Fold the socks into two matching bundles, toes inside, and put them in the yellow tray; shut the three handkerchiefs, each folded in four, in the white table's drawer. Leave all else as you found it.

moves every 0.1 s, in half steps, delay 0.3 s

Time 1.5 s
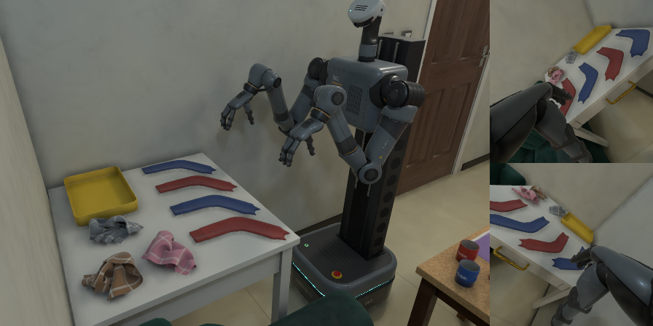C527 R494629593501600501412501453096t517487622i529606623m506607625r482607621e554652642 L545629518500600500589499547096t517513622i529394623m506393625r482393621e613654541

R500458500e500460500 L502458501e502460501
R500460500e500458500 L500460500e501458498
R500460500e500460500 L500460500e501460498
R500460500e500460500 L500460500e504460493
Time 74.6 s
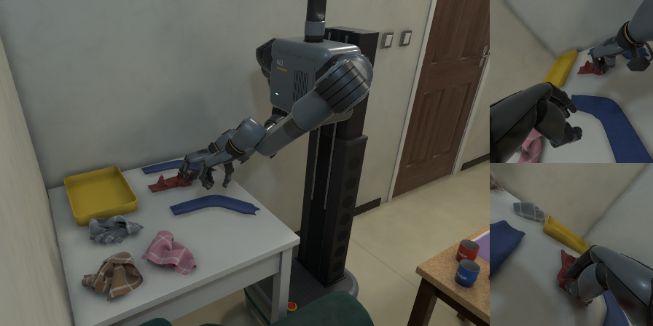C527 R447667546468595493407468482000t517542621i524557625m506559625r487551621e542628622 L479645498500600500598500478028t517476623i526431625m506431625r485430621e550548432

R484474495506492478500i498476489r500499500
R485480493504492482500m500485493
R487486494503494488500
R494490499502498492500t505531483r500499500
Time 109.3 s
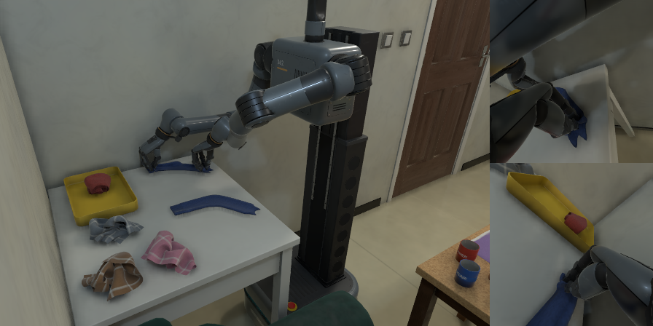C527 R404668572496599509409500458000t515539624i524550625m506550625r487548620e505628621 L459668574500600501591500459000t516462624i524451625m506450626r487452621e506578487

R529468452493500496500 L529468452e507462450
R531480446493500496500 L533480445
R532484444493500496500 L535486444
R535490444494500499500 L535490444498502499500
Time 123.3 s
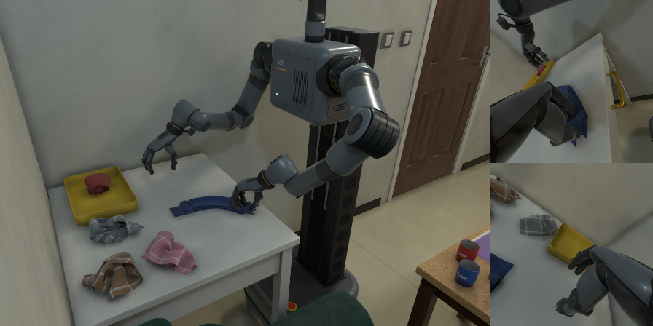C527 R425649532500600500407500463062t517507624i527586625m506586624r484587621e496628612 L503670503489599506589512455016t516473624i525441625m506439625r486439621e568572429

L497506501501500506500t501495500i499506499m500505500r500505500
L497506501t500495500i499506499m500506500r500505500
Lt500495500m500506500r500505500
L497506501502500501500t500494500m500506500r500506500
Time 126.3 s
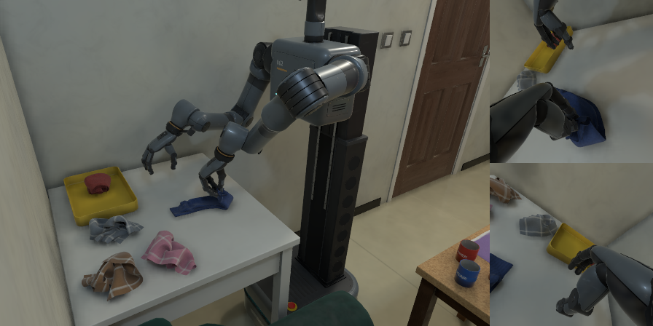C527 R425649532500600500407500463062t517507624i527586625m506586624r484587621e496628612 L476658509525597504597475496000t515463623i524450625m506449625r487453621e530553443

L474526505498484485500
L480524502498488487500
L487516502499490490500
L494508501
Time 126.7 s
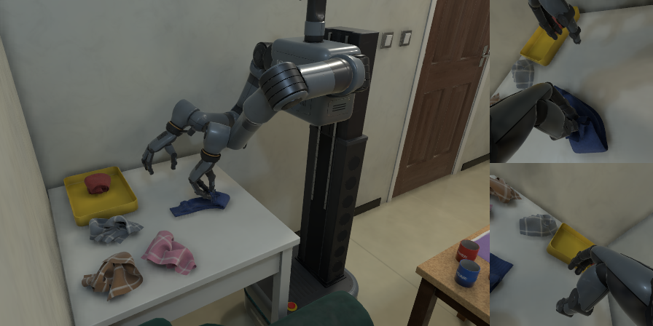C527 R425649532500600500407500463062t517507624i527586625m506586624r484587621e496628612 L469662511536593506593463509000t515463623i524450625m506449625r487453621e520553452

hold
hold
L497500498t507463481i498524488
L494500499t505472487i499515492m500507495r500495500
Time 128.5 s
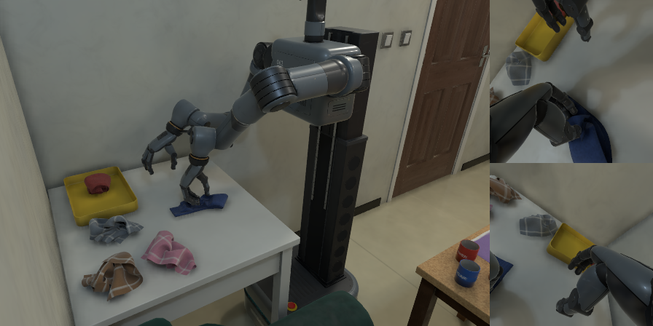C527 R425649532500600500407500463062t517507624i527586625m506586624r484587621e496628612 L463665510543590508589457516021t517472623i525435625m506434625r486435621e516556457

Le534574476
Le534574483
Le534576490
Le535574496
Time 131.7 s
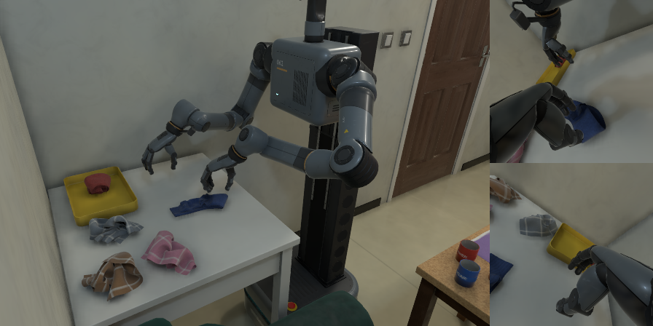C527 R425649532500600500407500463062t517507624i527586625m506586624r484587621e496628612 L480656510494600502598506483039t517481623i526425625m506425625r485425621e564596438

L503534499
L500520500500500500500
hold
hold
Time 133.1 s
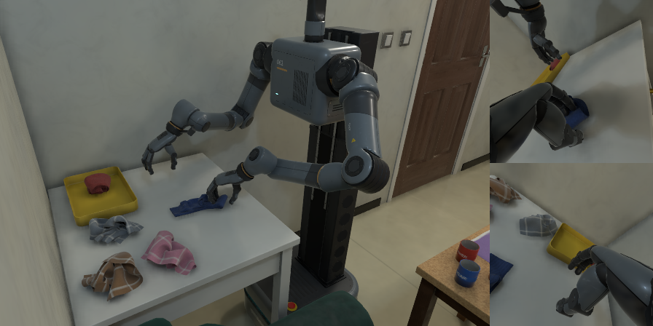C527 R425649532500600500407500463062t517507624i527586625m506586624r484587621e496628612 L483669512486599504596515477039t517481623i526425625m506425625r485425621e574604442

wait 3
L500504500501500503500t500496501i500504500m500504500r500503500
L498504499501500506500t500495500i500505500m500505500r500504500
L498506499500500507500t500495500i500505500m500505500r500504500
L496506500502500508500t500494500i500505500m500506500r500504500
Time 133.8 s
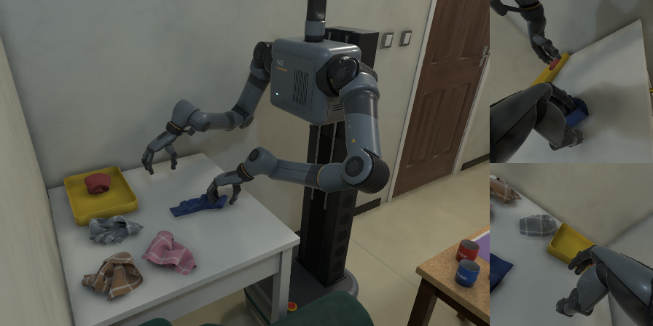C527 R425649532500600500407500463062t517507624i527586625m506586624r484587621e496628612 L483669512486599504596515477039t517481623i526426625m506425625r485425621e574604442

L496506500504500509500i500505500m500506500r500504500
L496504500503500511500t500496500i499505500m500506500r500504500
L496504500501500510500t500495500i499505500m500506500r500504500
L496506500501500510500t500495500i499506500m500506500r500504500
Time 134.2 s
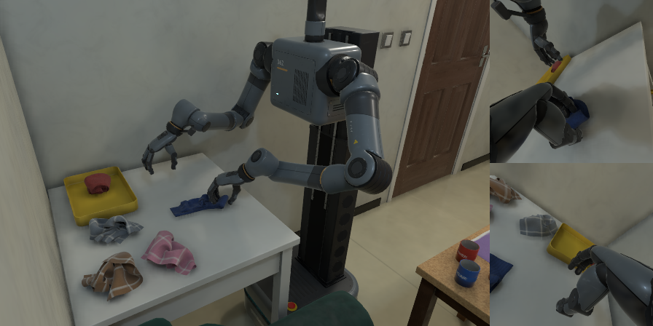C527 R425649532500600500407500463062t517507624i527586625m506586624r484587621e496628612 L482669512481598505595519477031t516478624i526431625m506431625r485430621e576605443

L496504500501500510500t500495500i499506500m500506500r500504500
L497504501502500508500t500495500i499506500m500506500r500504500
L496504500504500509500t500495500i499506500m500506500r500504500
L496504500503500511500t500495500i499507499m500506499r500504500
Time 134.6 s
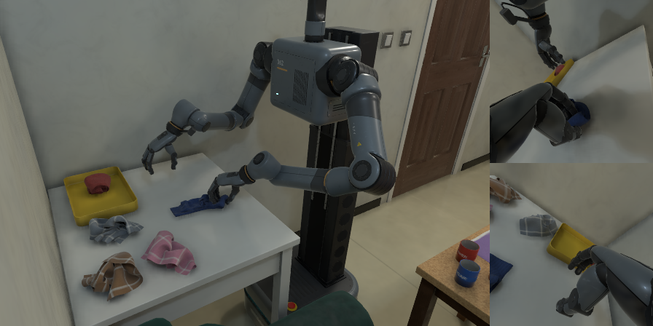C527 R425649532500600500407500463062t517507624i527586625m506586624r484587621e496628612 L481669512474596506594527477017t516472624i525438625m506439625r486435621e580608445

L497504501501500510500t500495500i499507499m500507499r500504500
L497504501502500508500t500495500i499507499m500507499r500504500
L496506500502500508500t501494499i499506499r500504500
Lt501498499i499507499m500506499r500504500
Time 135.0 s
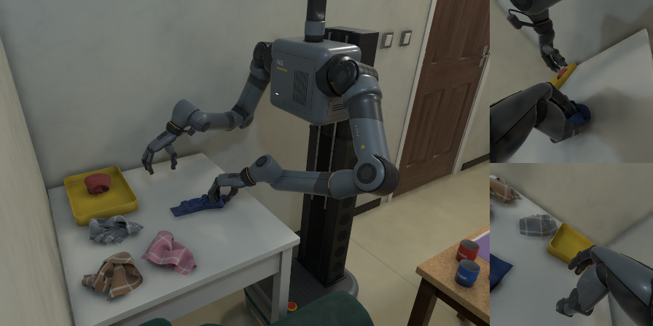C527 R425649532500600500407500463062t517507624i527586625m506586624r484587621e496628612 L480669513468594508592533478007t516468624i524443625m506444625r486439621e583610447

L498506499t502487496i499508497m500505497r501508500
L498504499t504473490i499516493m500509495r501508500
Lt506460481i498522489m500512493
Lt506460480i498523488m500513493
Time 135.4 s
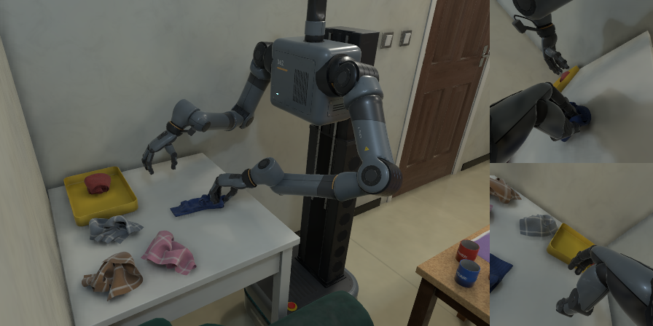C527 R425649532500600500407500463062t517507624i527586625m506586624r484587621e496628612 L480669513463592509590538478003t516467624i524447626m506448626r487445621e586612449

hold
Lt506461480i498524488
Lm500514492
Lt507461480
hold
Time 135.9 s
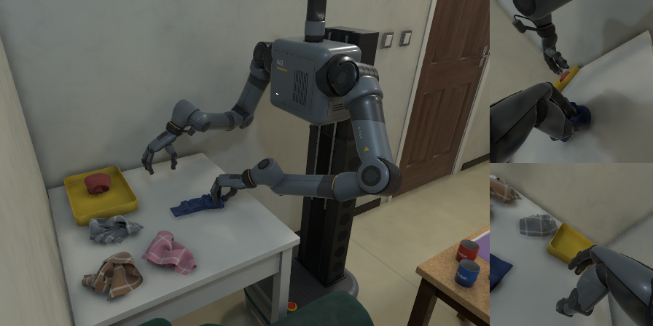C527 R425649532500600500407500463062t517507624i527586625m506586624r484587621e496628612 L480669513463592509590538478000t516464624i524447625m506448626r487452621e586612449

Li498525488
hold
L500500500
L498494499499500497500t507460479m500515492
L497490501499500494500
L493480500497498489500
L491470499497496482500
L488466497496492479500
L483470497496488476500
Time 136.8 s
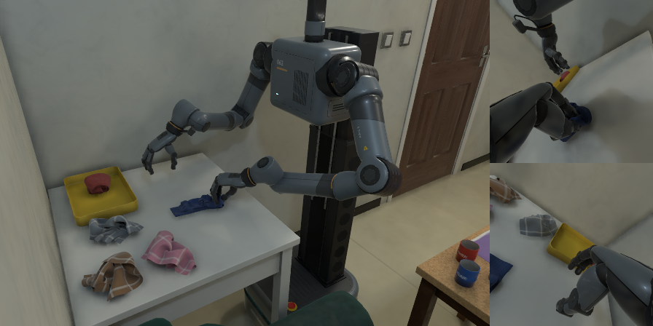C527 R425649532500600500407500463062t517507624i527586625m506586624r484587621e496628612 L479668513465593509591536478000t515464624i524448626m506448626r487452621e585611448

L482474496496486476500
L478474494496484476500
L476478493497482477500e440484498
L475482492497482477500
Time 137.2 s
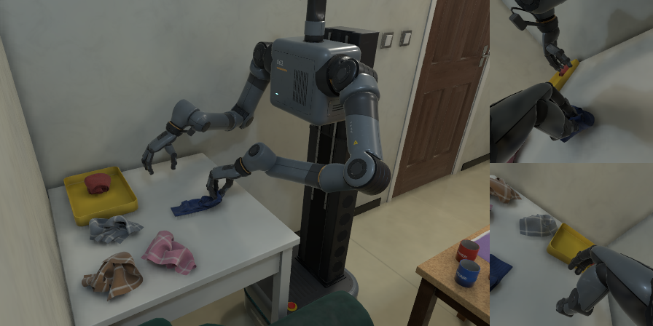C527 R425649532500600500407500463062t517507624i527586625m506586624r484587621e496628612 L477662512479598505596522483000t515464624i524448625m506448626r487452621e574605443

L473486490499482478500
L471486489500480481500
L471488489502478482500
L469490490502478482500i498524488
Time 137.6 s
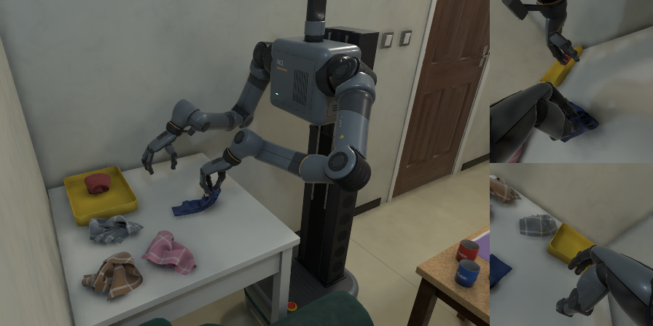C527 R425649532500600500407500463062t517507624i527586625m506586624r484587621e496628612 L473657510496600501600504495000t515464624i524448625m506448626r487452621e561602443

L469492490502478482500
L469494490502478482500
L471498489503478483500
L474498489505478484500
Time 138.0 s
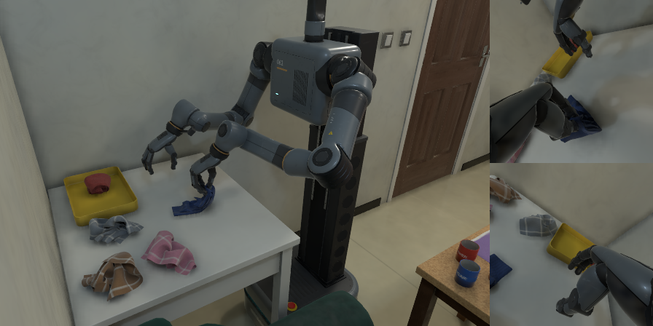C527 R425649532500600500407500463062t517507624i527586625m506586624r484587621e496628613 L467655508510599502599490511000t515464624i524449625m506448626r487452621e551602446

L474500489505478484500
L472504488505478484500
L474506489507478485500
L474506489507476485500
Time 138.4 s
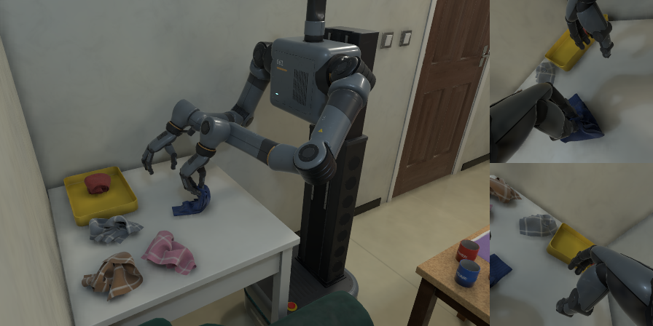C527 R425649532500600500407500463062t517507624i527586625m506586624r484587621e496628612 L460655505524597509592474529000t514464624i524449625m506448626r487452621e541601451

L476508485505476484500
L479508485504478482500
L484506488501482479500
hold
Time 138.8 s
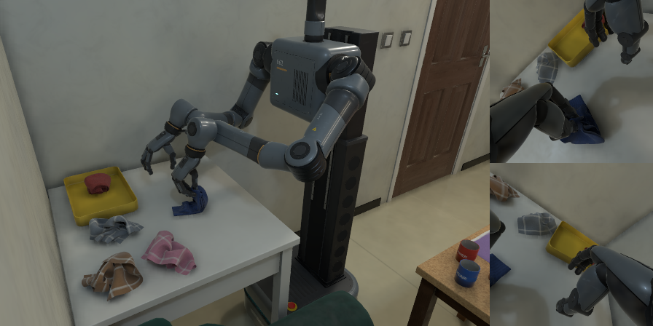C527 R424650533504600500407503464062t517507624i527586625m506586624r484587621e495627611 L455656504529594516586467539000t513464624i524449625m506448626r487452621e538602454

hold
hold
R500500500505502508500
L501500498497498493500
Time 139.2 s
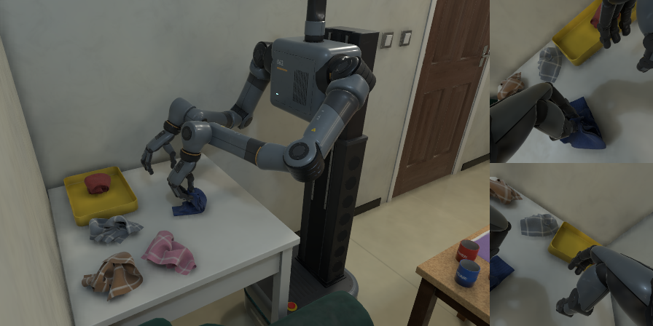C527 R425649532505600498407504462062t517507624i527586625m506586624r484587621e495628612 L453657502530593522582463544000t513464624i524450625m506448626r487452621e537602455

L501500498499498494500
R500500500
R498500503 L498500499
R495502509 L495500497499498497500
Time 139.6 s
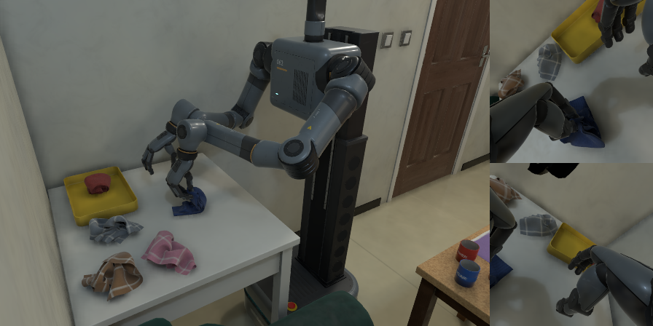C527 R425649532501600500407501463062t517507624i527586625m506586624r484587621e496628612 L453657502535591521579459546000t513464624i524450625m506448626r487452621e534601457

R493502515 L489502495500496496500
R489504521 L485504493501494494500e484490507
R486504527 L483506494504492490500
R486504527 L479508492504490490500
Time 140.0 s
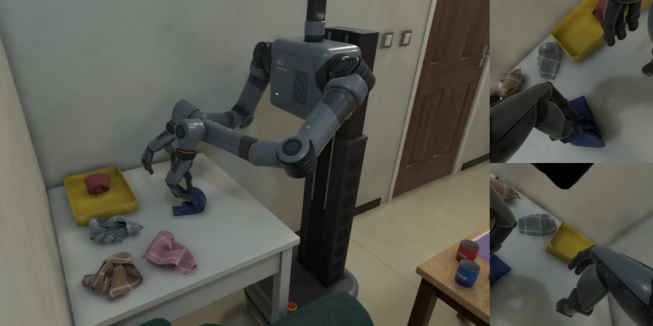C527 R424650533500600500407500463062t517507624i527586625m506586624r484587621e496627613 L452657502537591521577458548000t513464624i524450625m506448626r487452621e532601458

R487502525 L479512492505490489500
R489502521 L477516491506488487500
R491502518 L477518491507486488500
R492500516 L481522493506486490500
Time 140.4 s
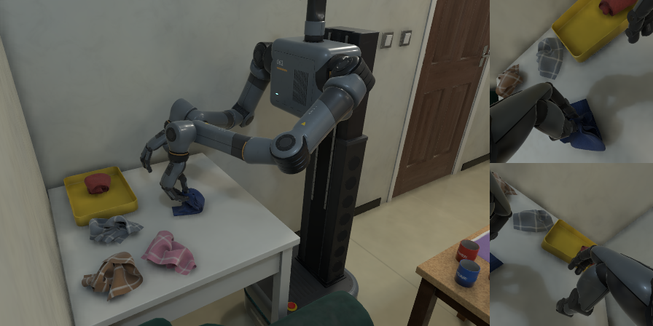C527 R421650539500600500407500463062t517507624i527586625m506586624r484587621e497627617 L448659500542587526571451551000t513464624i524450625m506448626r487452621e527599462

R494500510 L484522495507488493500
R497500505 L490518496506492494500
L495510497502494497500
hold
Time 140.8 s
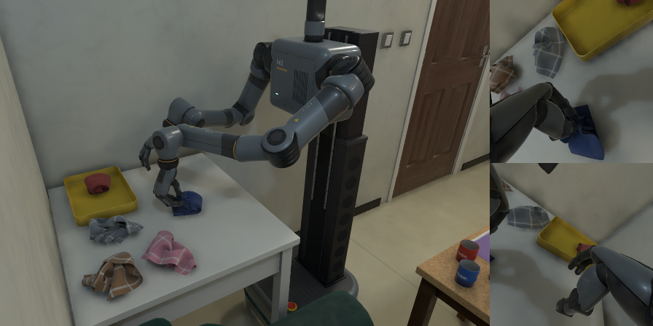C527 R420651542500600500407500463062t517507624i527586625m506586624r484587621e497626619 L444662499546582533561443555000t513464624i524450625m506448626r487452621e523598467

hold
hold
hold
hold
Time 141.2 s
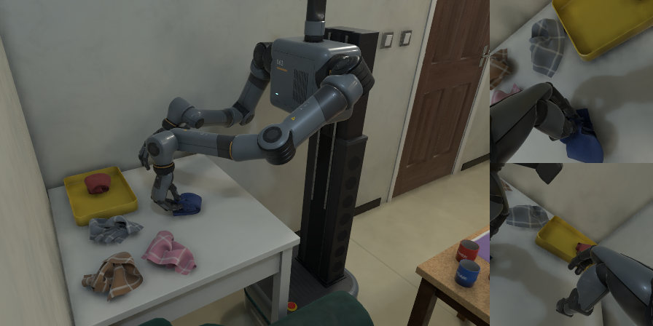C527 R419651543500600500407500463062t517507624i527586625m506586624r484587621e497626619 L442665499547580538557440556000t513464623i524450625m506448626r487452621e521598470

hold
L500500500
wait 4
L498498499t509461480
Lt508469486i499515492m500510494r500497501
L498498499t505488495i500499498m500498497r499489501
L498496499t504504500i501487501m500488500r499485500
L498496499t504508500i501486500m500489499
L498498499t504510501i501487499m500490499r499492500
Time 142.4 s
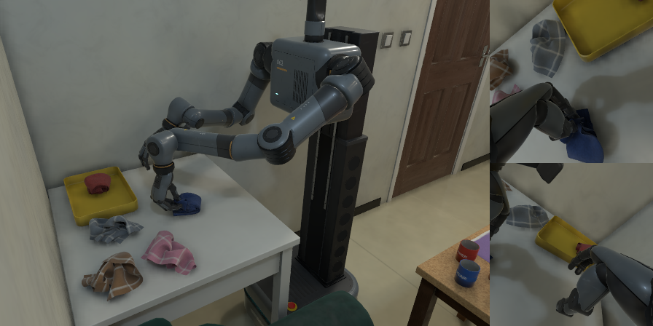C527 R419651543500600500407500463062t517507624i527586625m506586624r484587621e497626619 L442665499547580538557440556000t513464623i524450625m506447626r487451621e521597470

L498498499i501494499m500496499
L498496499t500502500i500499500m500499500r500498500
hold
Lt499499500m500501500
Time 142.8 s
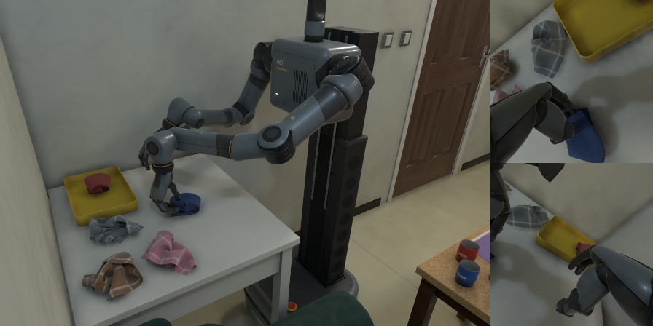C527 R419651543500600500407500463062t517507624i527586625m506586624r484587621e497626619 L442664498547580538557440556017t517470623i525436625m506436625r486437621e521597470

Li500501500m500501500
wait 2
L491488495
L484474488502502501500
L488462485499506506500
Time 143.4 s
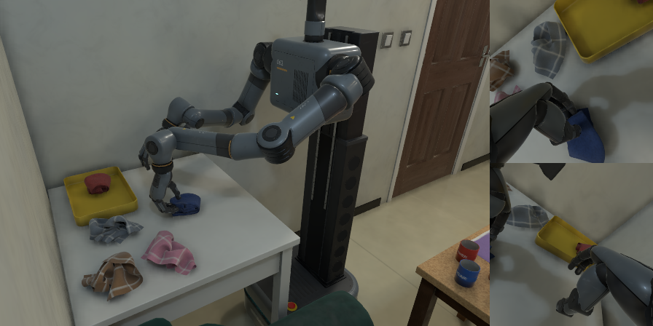C527 R419651543500600500407500463062t517507624i527586625m506586624r484587621e497626619 L441664498547580538557440556019t517471623i525435625m506435624r486435621e521597470

L497454482493508512500
L505454480488512519500
L515460476488514523500
L522468476488514523500e545500443
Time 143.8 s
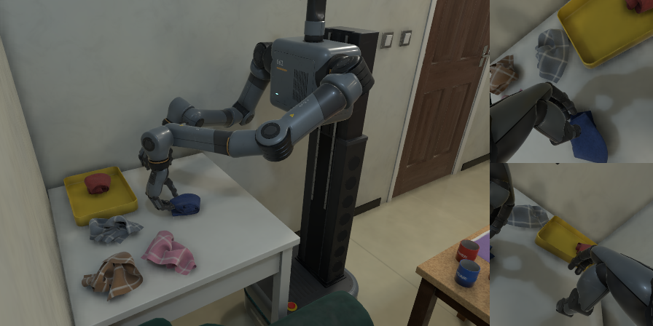C527 R419651543500600500407500463062t517507624i527586625m506586624r484587621e497626619 L439659496546581536559441555019t517471623i525435625m506435624r486435621e520595469

L527474472488516523500
L532478463489516521500
L538480453490516520500
L542484446491516518500
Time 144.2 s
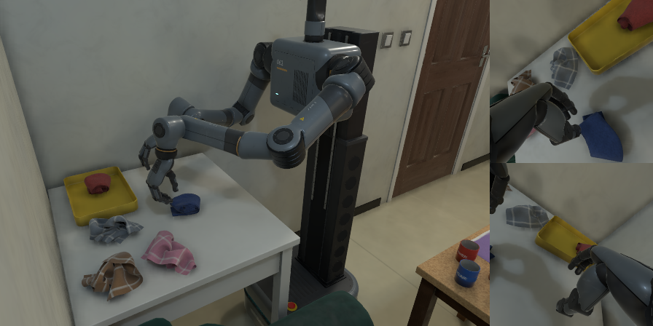C527 R419651543500600500407500463062t517507624i527586625m506586624r484587621e497627619 L442649490533592523575460553019t517471623i525435625m506435624r486435621e530595455

L545488443492516516500
L546490444492514514500
L546492444493514512500
L546492444495512511500e576480464
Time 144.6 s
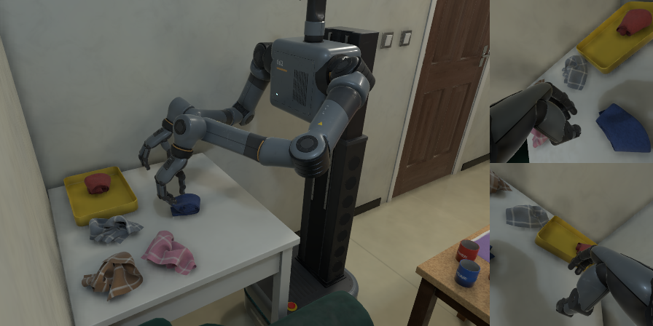C527 R419651543500600500407500463062t517507624i527586625m506586624r484587621e497626619 L450645479520597513586476545019t517471623i525435625m506435624r486435621e546595444

L546494444495510511500e575476469
L547496442495510511500
L547498442494510510500
L547498442495510509500
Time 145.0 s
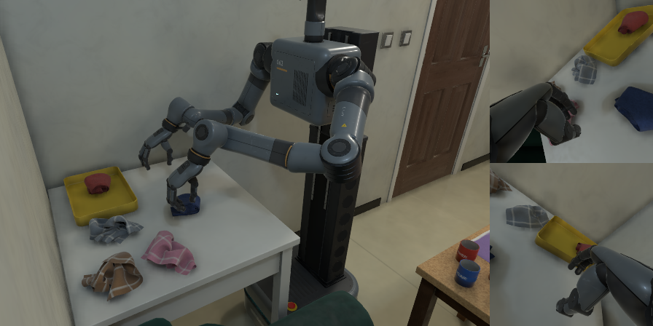C527 R419651543500600500407500463062t517507624i527586625m506586624r484587621e497626619 L460643466511599506592487537019t517471623i525435625m506435624r486435621e563591436

L545498446496510510500
L537500455498508508500
L526500469498504503500
L513500482499502502500
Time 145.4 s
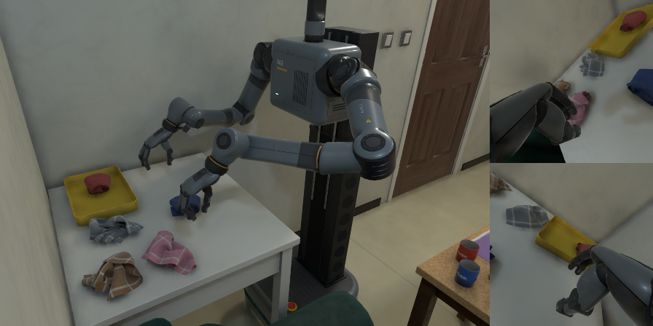C527 R419651543500600500407500463062t517507624i527586625m506586624r484587621e497626619 L470643453504600501595496530019t517471623i525435625m506435624r486435621e580585432

L503500495
hold
hold
R508498491t500497500i500503500m500503500r500502500
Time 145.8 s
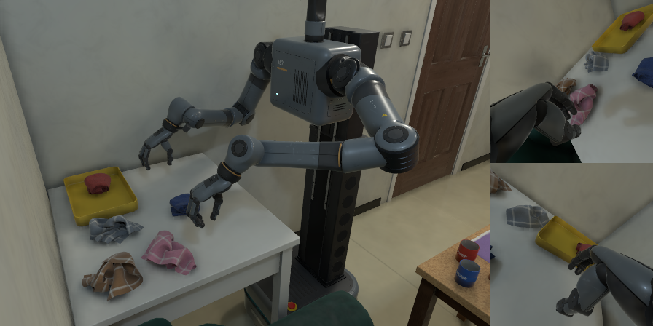C527 R419651543500600500407500463062t517507624i527586625m506586624r484587621e497626619 L475643447500600500596500527019t517471623i525435625m506435624r486435621e585582432

R516496477t500492500i501508500m500509500r499508500
R526494465t500487500i501513500m500514500r499512500
R533494457t500484498i501516499m500517500r498517500
R537496452t500487498i501512499m500513500r499511500
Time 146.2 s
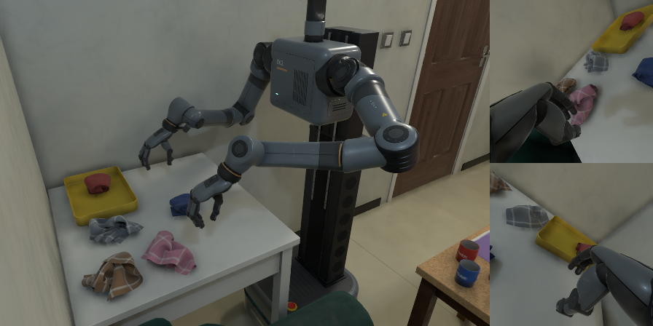C527 R420651542500600500407500463063t517507624i527586625m506586624r484587621e497626619 L475643448500600500596500527019t517471623i525435625m506435624r486435621e585582432

R537496452i501507499m500508500r499508500
R535498454
R537498452
R535498451
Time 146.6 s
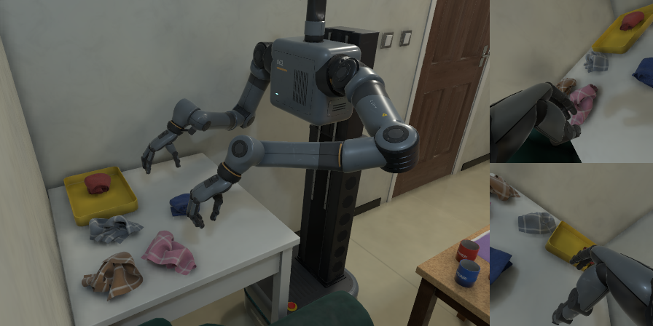C527 R427649532500600500407500463096t517489622i529605624m506605625r482604621e498628612 L475643448500600500596500527019t517471623i525435625m506435624r486435621e585582432

R535500451
R537502452
R535502454e499502471
R535506454e498502473
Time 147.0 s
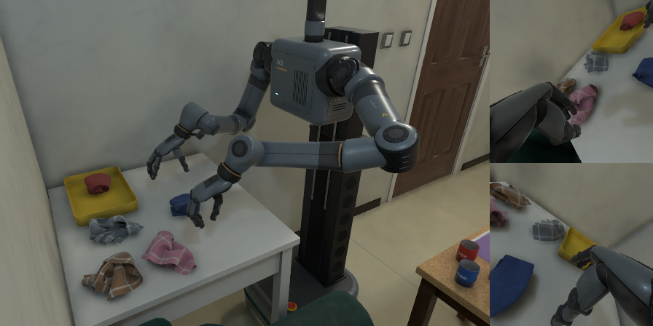C527 R434649523500600500407500463096t517487622i529606623m506607625r482607621e498630606 L475643448500600500596500527019t517471623i525435625m506435624r486435621e585582432

R534510453
R534516453
R533518454e495496478
R526514465e480492490
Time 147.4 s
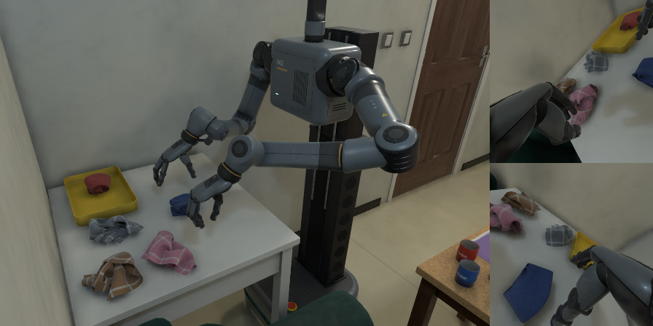C527 R443650511500600500407500463096t517487622i529606623m506607625r482607621e498630598 L475643448500600500596500527019t517471623i525435625m506435624r486435621e585583432

R517512475e485494493
R509508489e496498495
hold
hold
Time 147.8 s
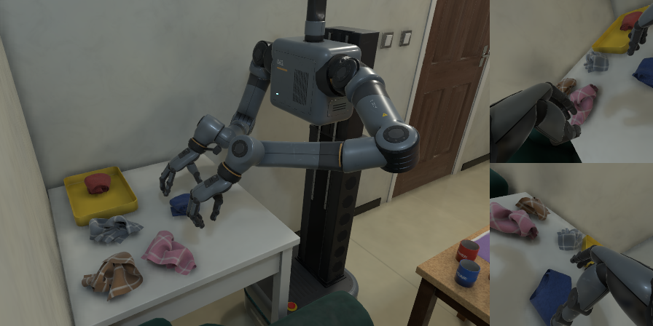C527 R449653502500600500407500463096t517487622i529606623m506607625r482607621e497630595 L475643448500600500596500527019t517471623i525435625m506435624r486435621e585582432

hold
R500500500
hold
R500504500
R500510500
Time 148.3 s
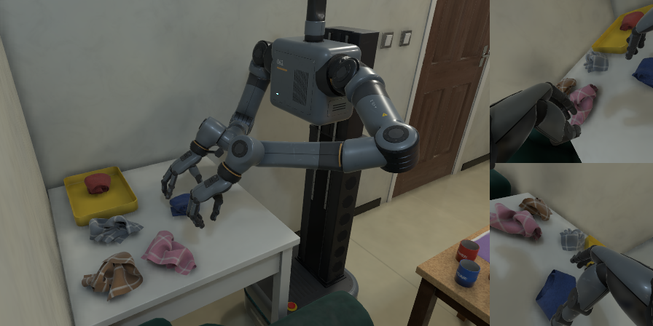C527 R450654501500600500407500463096t517487622i529606623m506607625r482607621e496629594 L474643448500600500596500527019t517471623i525435625m506435624r486435621e585582432

R500520500
R500528500
R500532500
R500532500
R501532503
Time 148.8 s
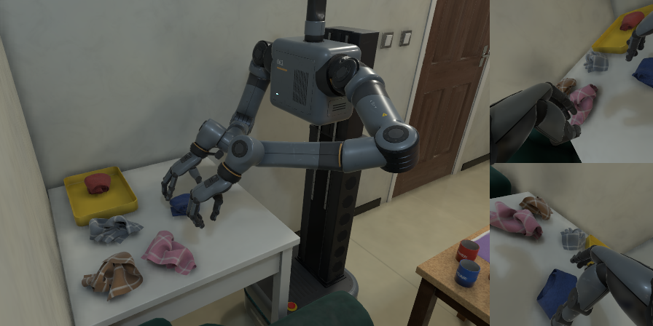C527 R450657501500600500407500463096t517487622i529606623m506607625r482607621e497630595 L475643448500600500596500527019t517471623i525435625m506435624r486435621e585582432

R501532503
R500528500
R500520500
R500512500
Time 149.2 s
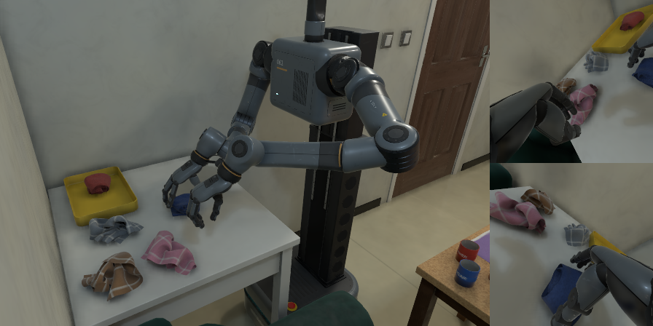C527 R450664501500600500407500463096t517487622i529606623m506607625r482607621e498630596 L474643448500600500596500527019t517471623i525435625m506435624r486435621e585582432

R500506500
hold
hold
hold
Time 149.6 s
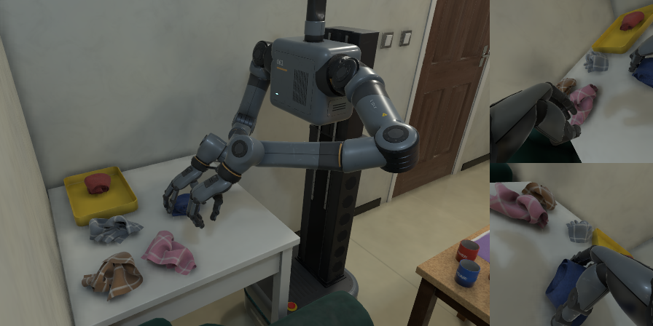C527 R450668501500600500407500463096t517487622i529606623m506607625r482607621e499630596 L474643448500600500596500527019t517471623i525435625m506435624r486435621e585582432

hold
R502500501
R502506501
R500510500
hold
R500504500
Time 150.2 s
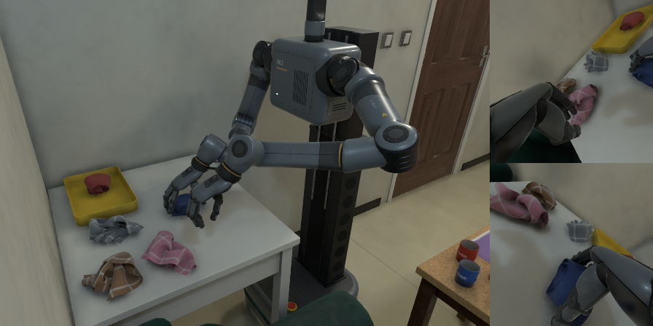C527 R450669501500600500407500463096t517487622i529606623m506607625r482607621e499630596 L475643448500600500596500527019t517471623i525435625m506435624r486435621e585582432

hold
R500502500
R500502500
hold
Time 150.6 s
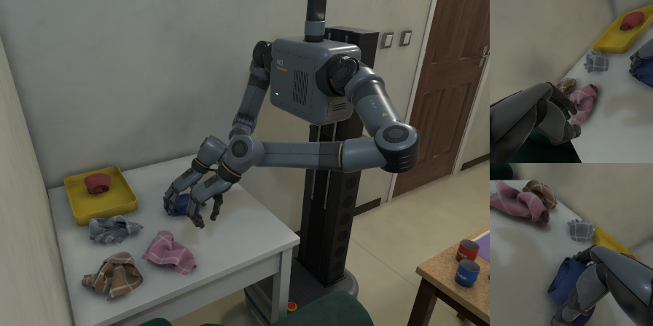C527 R450670501500600500407500463096t517487622i529606623m506607625r482607621e499630596 L474643448500600500596500527019t517471623i525435625m506435624r486435621e585582432

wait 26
Rt500510502i500497501m500496500r500497500
Rt500515502i499492501m500491500r501491500
Rt500517501i499489501m500488500r501489500
Rt500513500i499488500m500488500r501490499
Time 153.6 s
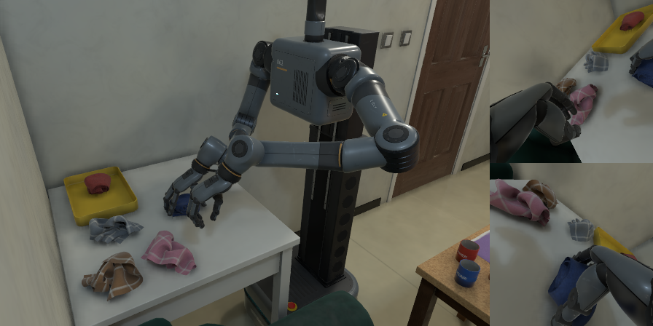C527 R450671501500600500407500463096t517487622i529606623m506607625r482607621e499631596 L475643448500600500596500527019t517471623i525435625m506435624r486435621e585582432

R500502500t500511500i499489500m500488500r501489500
Rt500513500i499488500m500488500r501489500
Rt500516500i499488500m500488500r501488500
Ri499488500m500488500r501489500
